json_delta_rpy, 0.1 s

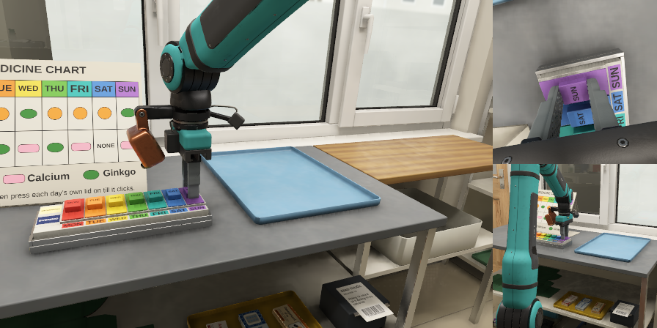R 695 101 55, 0 0 -100, -99 12 0, 29. Camera 109 324 331, 81 -48 -34, -49 -87 5

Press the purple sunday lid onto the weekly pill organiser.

{"arm": {"grip": 0.18}}
